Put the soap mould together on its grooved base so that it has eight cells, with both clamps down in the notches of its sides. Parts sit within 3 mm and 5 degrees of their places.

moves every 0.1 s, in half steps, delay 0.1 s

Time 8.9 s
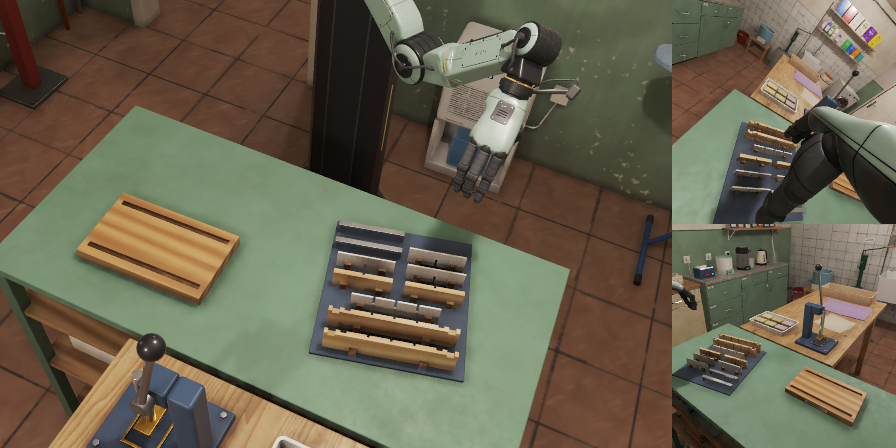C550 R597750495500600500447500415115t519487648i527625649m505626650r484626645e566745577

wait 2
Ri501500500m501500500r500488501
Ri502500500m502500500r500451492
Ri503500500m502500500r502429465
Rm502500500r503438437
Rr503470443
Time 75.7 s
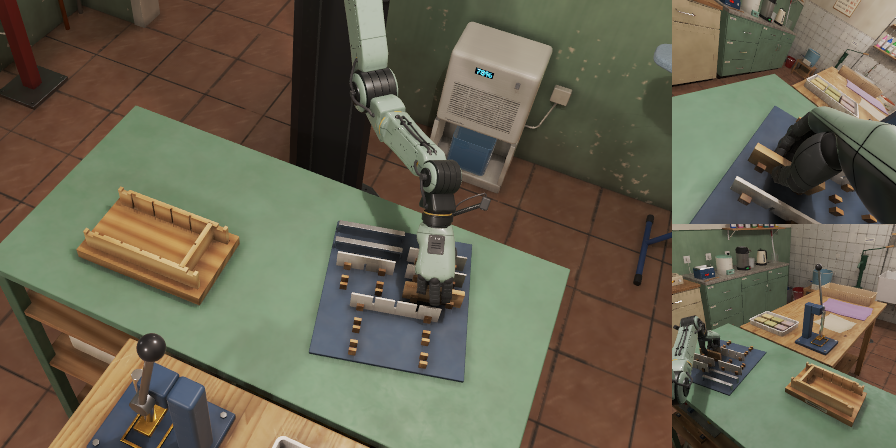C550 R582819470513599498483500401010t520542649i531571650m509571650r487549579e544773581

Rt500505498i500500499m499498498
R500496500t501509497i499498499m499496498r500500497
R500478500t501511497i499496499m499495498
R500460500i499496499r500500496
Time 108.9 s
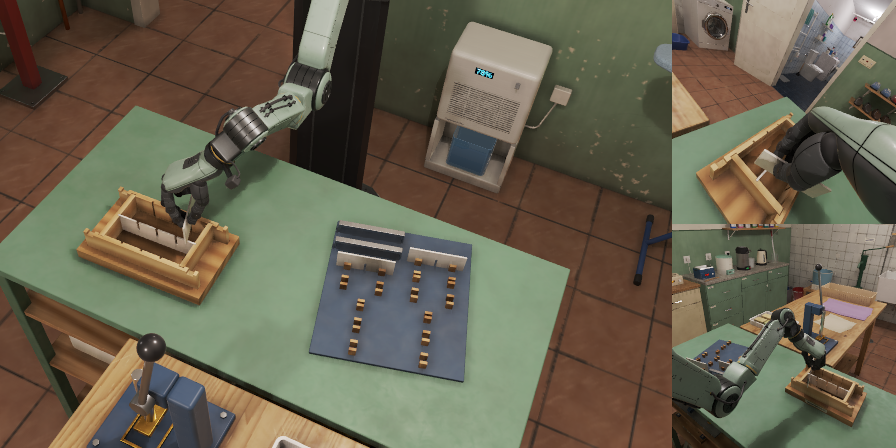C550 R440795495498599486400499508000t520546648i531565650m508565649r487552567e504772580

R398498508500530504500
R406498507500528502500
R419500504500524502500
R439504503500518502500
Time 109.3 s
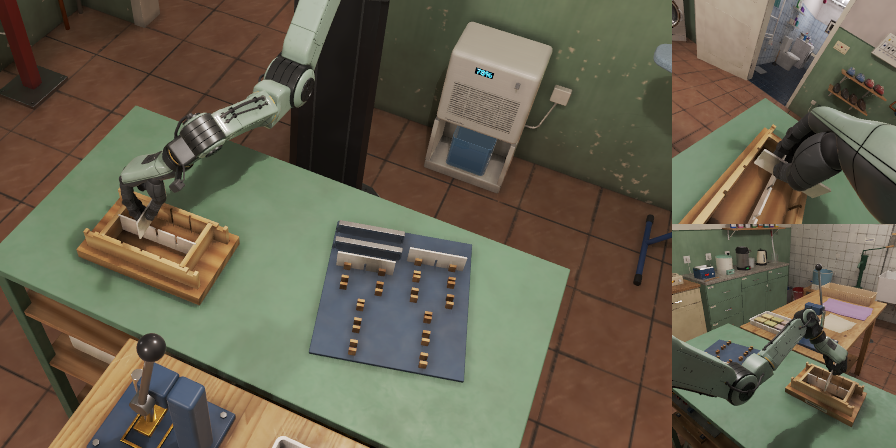C550 R418795497494599487405498530000t520546648i531565650m508565649r487552567e494764573

R461508503500510502500
R482510502500506502500
R494512499
R500508498
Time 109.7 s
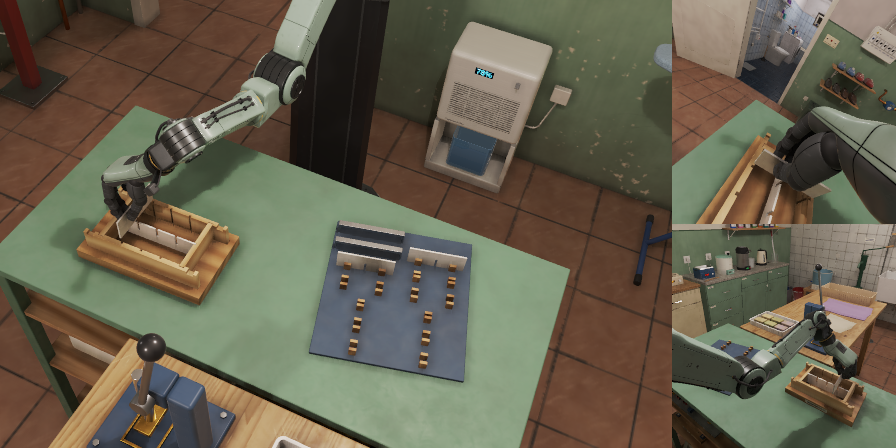C550 R410797497492599487407497537000t520546648i531565650m508565649r487552567e488759570

R500506500
hold
hold
hold
R502502498502500500500
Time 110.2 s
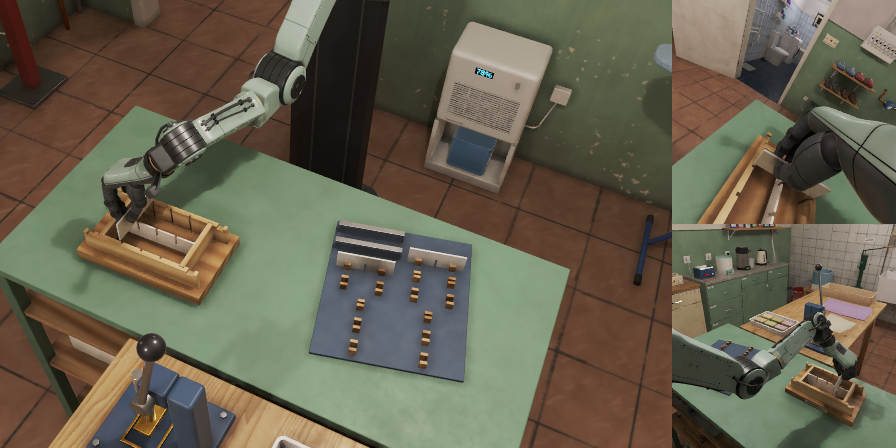C550 R410799497492599487407497537000t520546648i531565650m508565649r487552567e488759570

R504506497504500502500
R502506496
R502506498
R502506500
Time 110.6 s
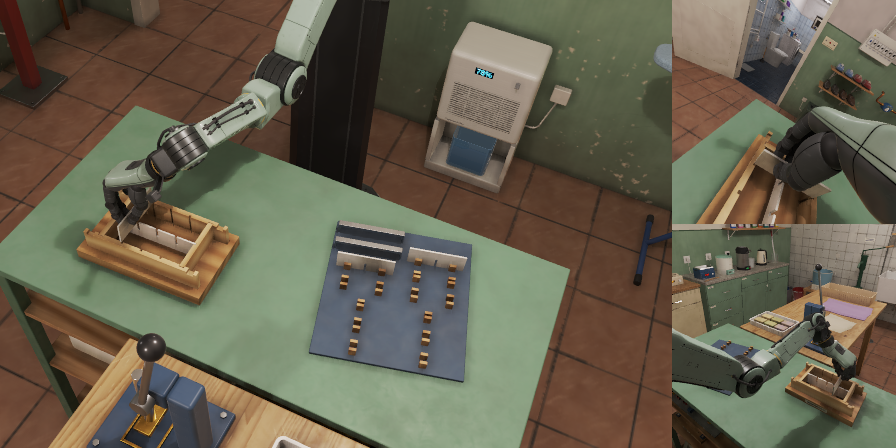C550 R411800497491599489407495537000t520546648i531565650m508565649r487552567e489759569

R502506502
R500506502500500498500
R500504500
R500504498502500498500
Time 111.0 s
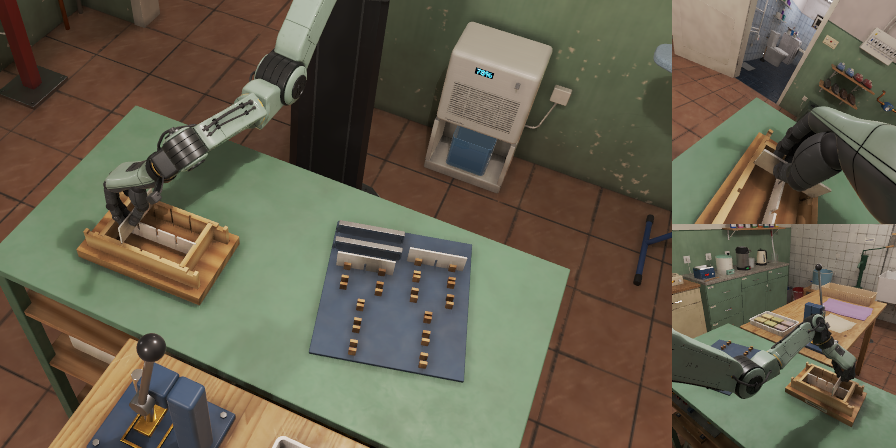C550 R411801497491599489407496537000t520546648i531565650m508565649r487552567e489759569

R500506498504500499500
R498504498504500499500
R500502498
R500502498502500500500
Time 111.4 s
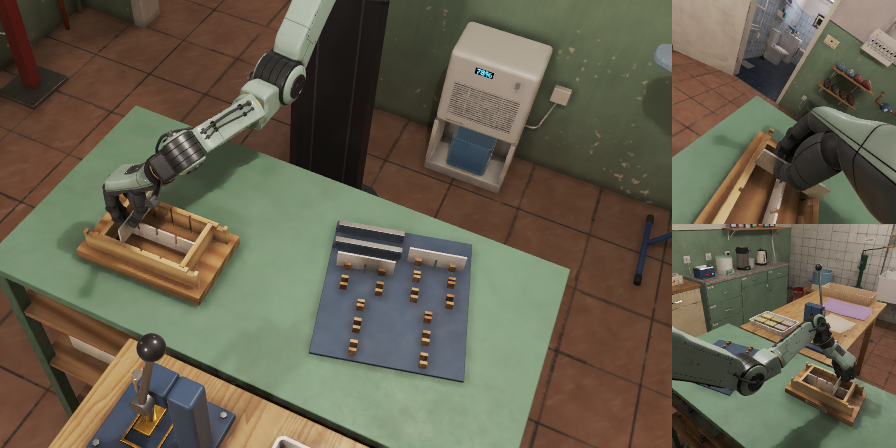C550 R410802497492599491407496537000t520546648i531565650m508565649r487552567e488758568

hold
Rt500508498i498494498
hold
hold
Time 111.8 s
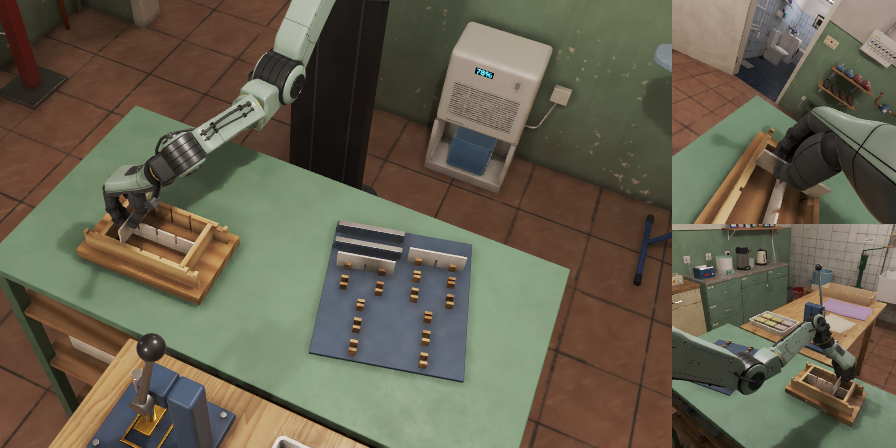C550 R411802497492599492407496537000t519546648i530565650m508565649r487552567e488757568

R500508500500500498500
R500516500500500496500
R500516500
R500514500
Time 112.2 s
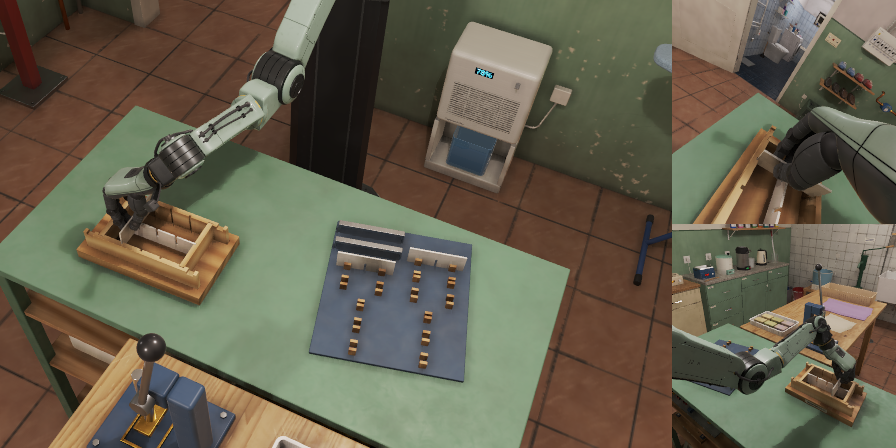C550 R411805497494600492407497537000t519546648i530564650m508565649r487552567e488757567

R500512500
R500508500
R500506500
R500504500
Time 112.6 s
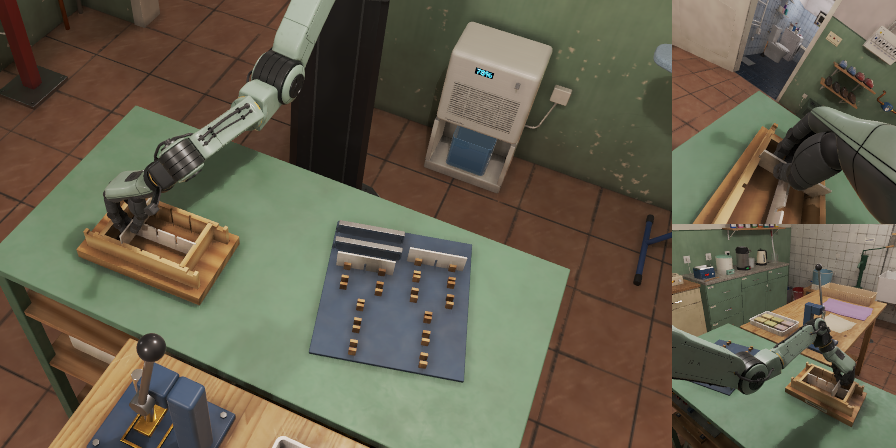C550 R410807497494600492407497537000t519546648i530564650m508565649r487552567e488757568

R500504500
hold
hold
hold
R500508502498500498500
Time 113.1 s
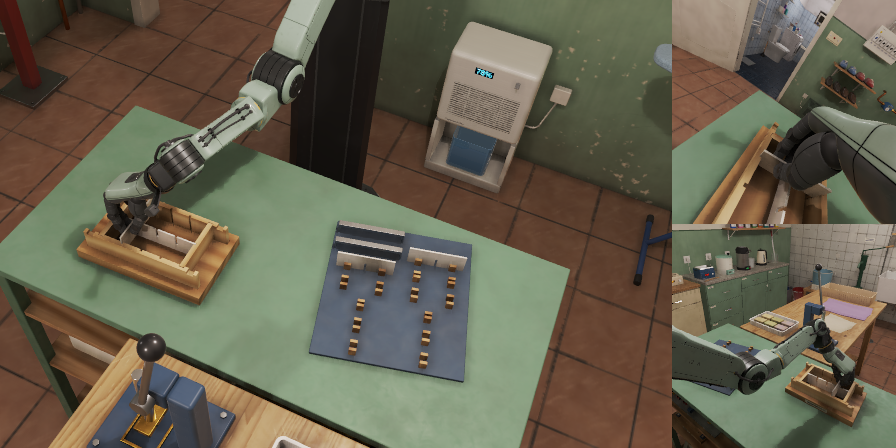C550 R410808496494600492407497537000t519546648i530564650m508565649r487552567e488757568

R500516502497500496500
R500520502
R500522502
R502518500
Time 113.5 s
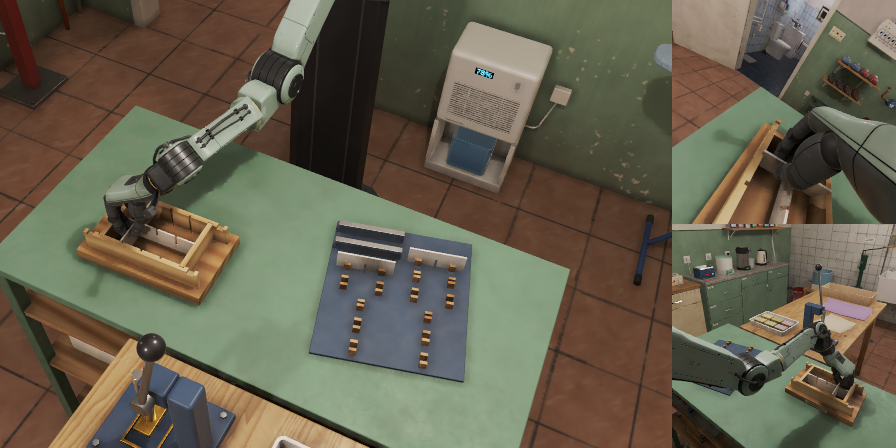C550 R410811497496600491407500537000t519546648i530564650m508565649r487552567e487757568

R502508500t500507498i500496499m500497499
R500502500t500502500i500499500m500499500
Rt500499500i499500500m500501500
Ri499501500
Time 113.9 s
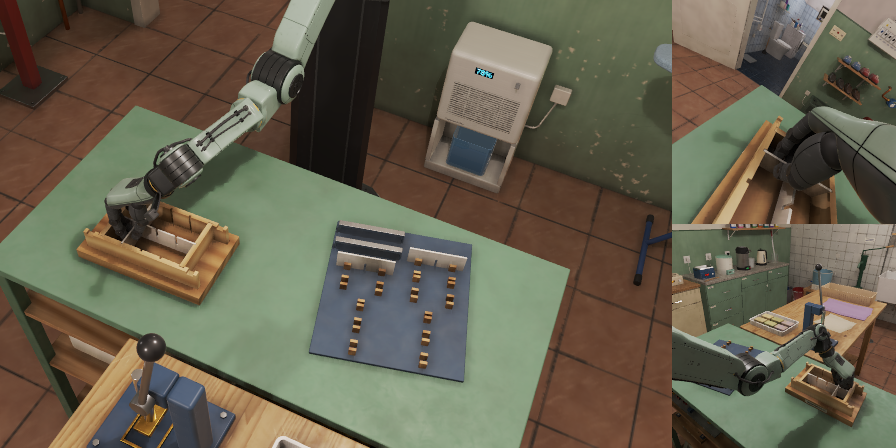C550 R410813497496599491407500537001t519545649i531565650m508565650r487552567e487757568

Rt500499500
Rt500499500i500501500m500501500
Rt500497500i500503500m500504500
Rt500495500i501506500m500506500r500498503
Rr500497507
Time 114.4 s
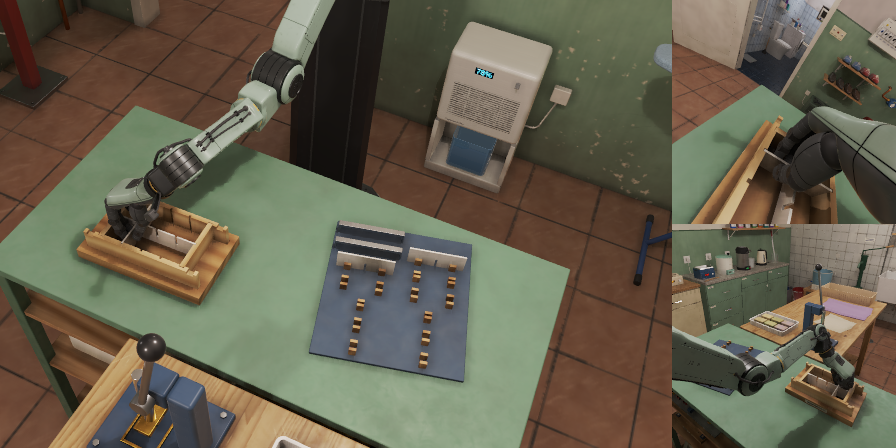C550 R410813497496600491407500537006t519543649i530567650m508568649r487552567e487757568

Rt500498500r500497509
Ri500502500r500498508
Ri500501500r500499506
Rm500501501
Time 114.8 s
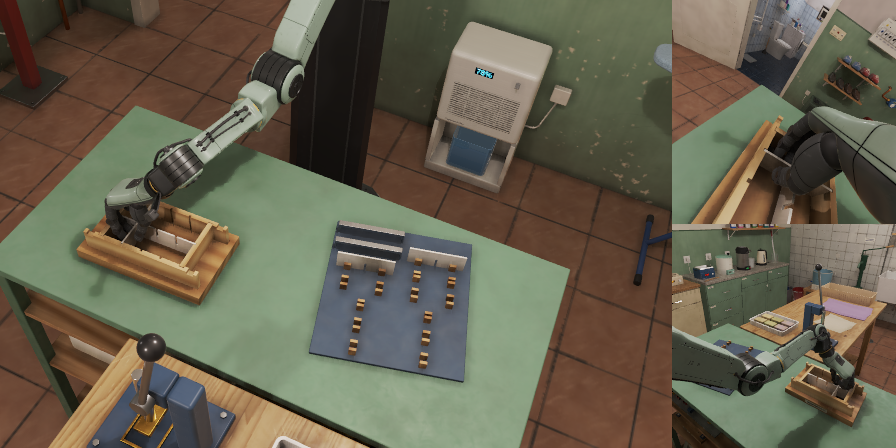C550 R410813497496600491407500537013t519540649i531572650m508572649r487548577e487757568

Rm501502501
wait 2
R500480500
R504460500500498500500
R526446499498490500500
